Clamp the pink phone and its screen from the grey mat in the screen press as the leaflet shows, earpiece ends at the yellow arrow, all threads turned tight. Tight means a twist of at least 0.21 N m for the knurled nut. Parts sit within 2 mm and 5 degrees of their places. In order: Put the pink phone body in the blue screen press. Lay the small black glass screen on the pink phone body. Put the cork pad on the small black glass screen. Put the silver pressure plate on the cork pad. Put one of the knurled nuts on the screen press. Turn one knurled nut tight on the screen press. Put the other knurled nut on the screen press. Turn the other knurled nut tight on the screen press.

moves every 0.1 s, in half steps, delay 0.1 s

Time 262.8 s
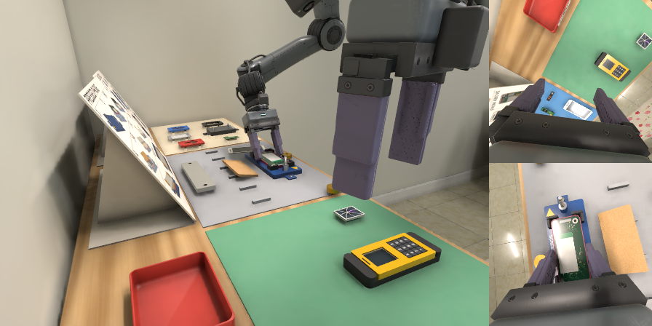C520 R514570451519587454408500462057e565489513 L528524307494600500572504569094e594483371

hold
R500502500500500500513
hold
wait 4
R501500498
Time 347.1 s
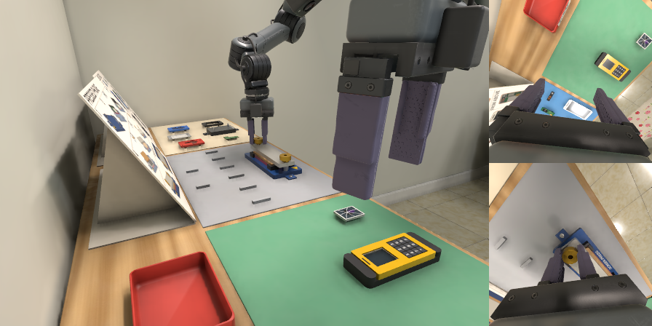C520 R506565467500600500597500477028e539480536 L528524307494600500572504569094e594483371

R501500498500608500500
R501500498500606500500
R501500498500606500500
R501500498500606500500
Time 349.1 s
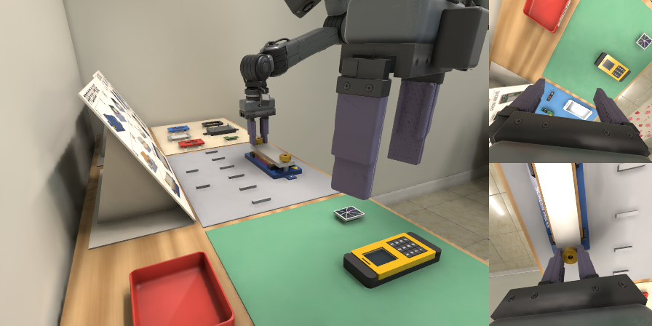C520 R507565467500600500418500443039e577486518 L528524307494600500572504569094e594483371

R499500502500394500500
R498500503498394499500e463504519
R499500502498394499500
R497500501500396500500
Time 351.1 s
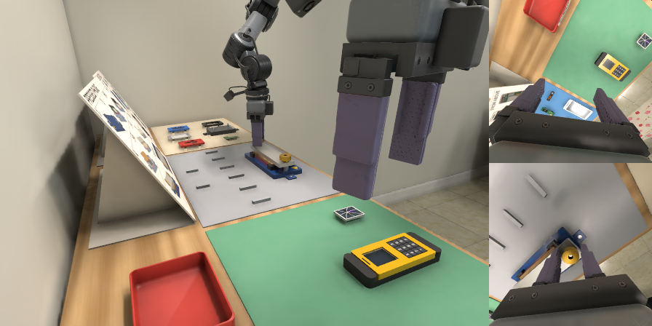C520 R507565467500600500498500600039e513468539 L528524307494600500572504569094e594483371

R500500500500394500500
R500500500500394500500e476486493
R498500499500394500500
R500500500500394500500
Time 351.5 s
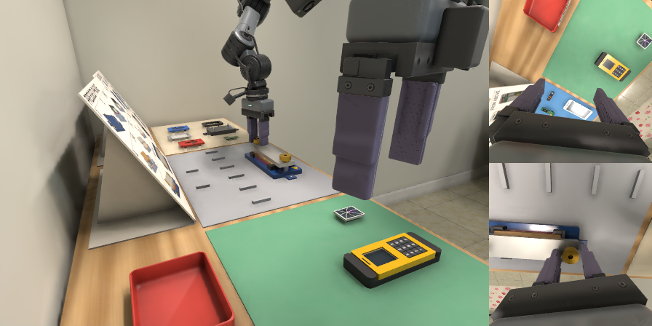C520 R507565467500600500425500566039e507464537 L528524307494600500572504569094e594483371

R500500500500402500461
R500500500500438500500
R500500500498478499500
R500500500498496499500
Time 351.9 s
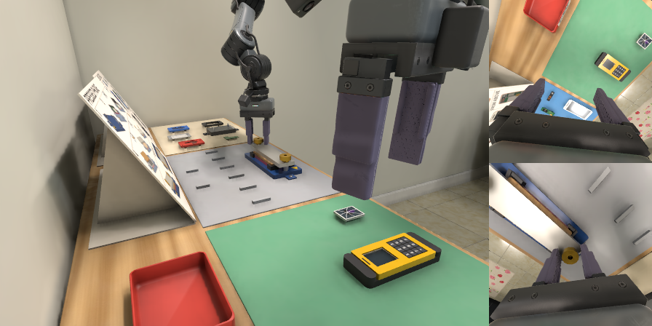C520 R506565467500600500403500523039e503462536 L528524307494600500572504569094e594483371

R500500500
hold
hold
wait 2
R500500500500546500500
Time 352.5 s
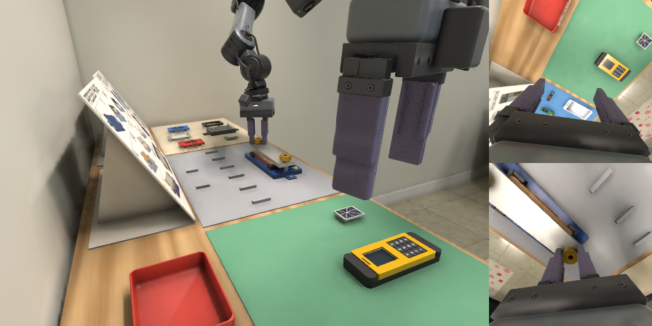C520 R506565467500600499403500523028e503462537 L528524307494600500572504569094e594483371

R500500500500592500500
R500500500500606500500
R500500500500606500500
R500500500500606500500
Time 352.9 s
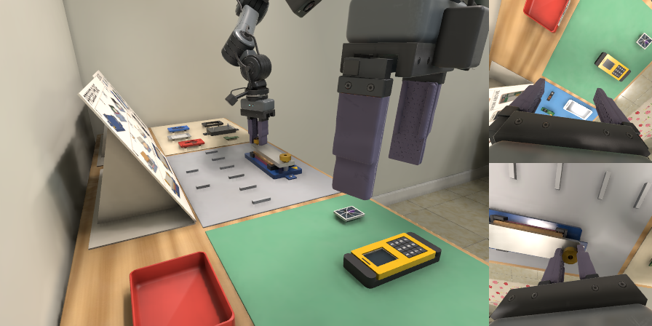C520 R506565467500600499446501584027e509465538 L528524307494600500572504569094e594483371

R500500500501606498500
R500500500501608498500e539526503
R501500498500608500500
R501500498500606500500
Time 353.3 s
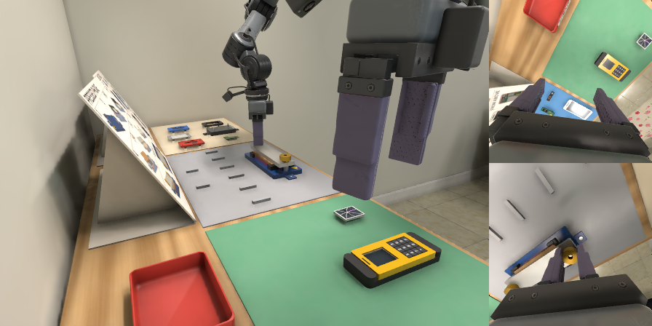C520 R506565467500600500526501597027e517470540 L528524307494600500572504569094e594483371

R501500498501606498500
R501500498500606500500
R501500498500606500500
R501500498500606500500
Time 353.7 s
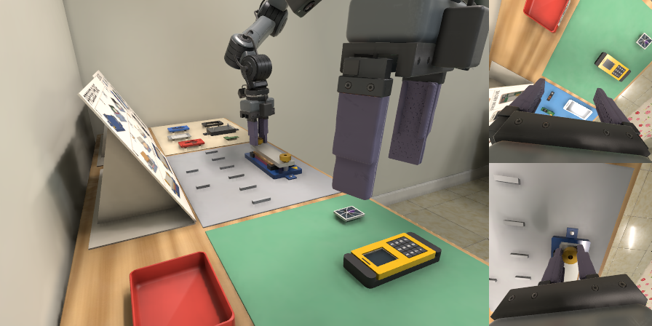C520 R506565467500600500588500547027e527475539 L528524307494600500572504569094e594483371

R501500498500606500500e565530486
R501500498500608500500
R501500498500606500500
R499500497500606500500
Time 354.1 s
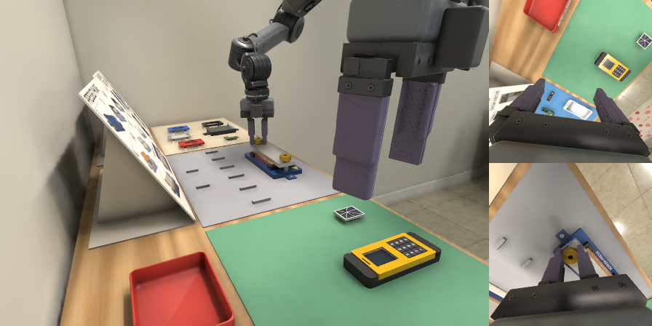C520 R506565467500600500594500467027e541481536 L528524307494600500572504569094e594483371

R499500497500608500500
R499500497500606500500
R499500497500606500500
R501500496500606500500
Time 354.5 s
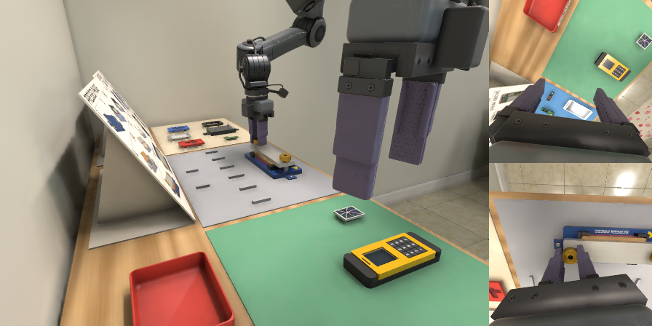C520 R506565468500600500539500408027e559486528 L528524307494600500572504569094e594483371

R501500496500606500500
R501500496500606500500
R501500496500606500500
R501500496500608500500
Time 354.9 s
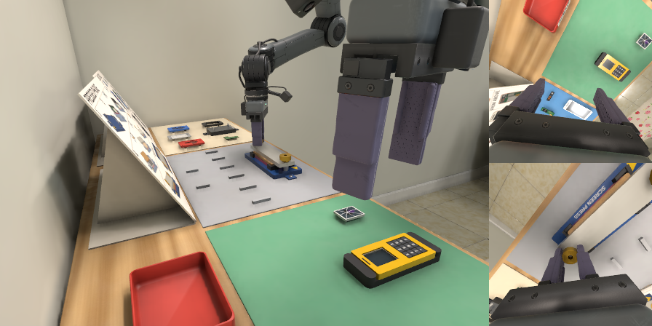C520 R506565468500600500459500409027e572486521 L528524307494600500572504569094e594483371

R501500496500608500500
R501500496500606500500
R501500496500606500500
R501500496500606500500e517498482
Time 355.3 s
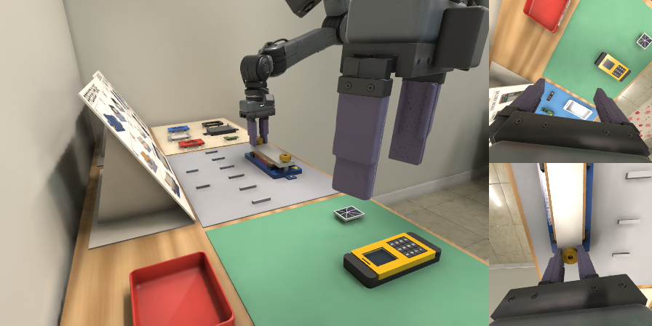C520 R506565468500600500405500469027e579486516 L528524307494600500572504569094e594483371

R501500496500598500512
R501500496500558500500
R501500496500508500500
R501500496500454500500
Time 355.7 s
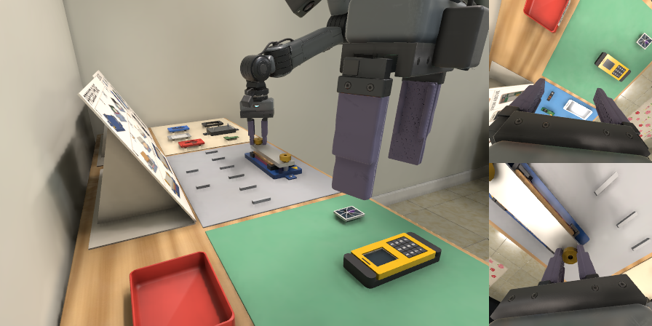C520 R507565468500600500401500513035e581486513 L528524307494600500572504569094e594483371

R499500497500412500500
R497500501500396500500
R498500499498394499500e475502519
R501500498498394499500
